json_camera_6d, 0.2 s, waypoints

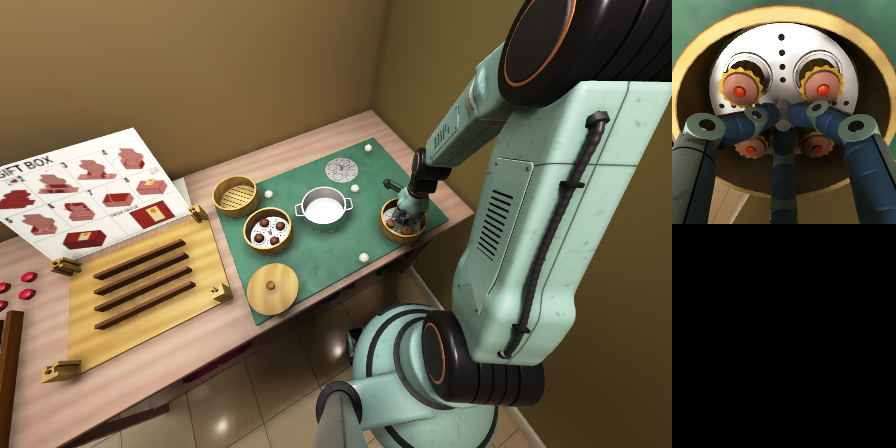R 226 -18 751, 0 49 87, 92 -35 20, 8, tips 0 -13 146, 11 6 146, -10 6 147. Base. Camera 705, 0 -49 -87
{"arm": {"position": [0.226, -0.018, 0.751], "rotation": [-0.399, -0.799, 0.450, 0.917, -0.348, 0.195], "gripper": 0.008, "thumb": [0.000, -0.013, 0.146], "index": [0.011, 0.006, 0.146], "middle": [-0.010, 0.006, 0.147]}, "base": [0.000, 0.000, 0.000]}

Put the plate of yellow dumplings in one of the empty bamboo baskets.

{"arm": {"position": [0.226, -0.018, 0.750], "rotation": [-0.399, -0.799, 0.450, 0.917, -0.348, 0.195], "gripper": 0.013, "thumb": [0.000, -0.016, 0.146], "index": [0.013, 0.007, 0.146], "middle": [-0.013, 0.008, 0.147]}, "base": [0.000, 0.000, 0.000]}
